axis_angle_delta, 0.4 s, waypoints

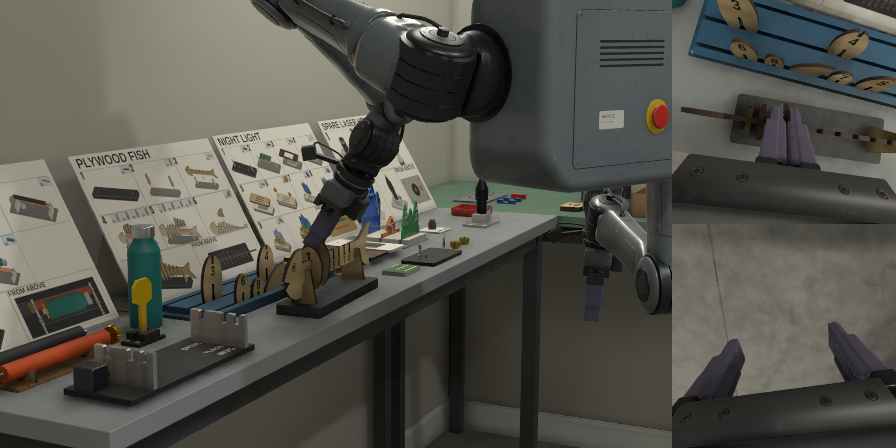R 324 -431 812, 9 -1 -100, 60 -80 6, 94. L 492 112 979, 47 27 -84, 50 -87 0, 5. Base. Camera -1063 1220 1321, 79 -59 -16, -60 -80 -1

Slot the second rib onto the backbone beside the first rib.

right position: 0.0 0.0 0.0
left position: 0.0 -0.1 -0.7; rotation: -0.38 -0.36 -0.85 0.4; gripper: 1.5
base: 0.0 0.0 0.0
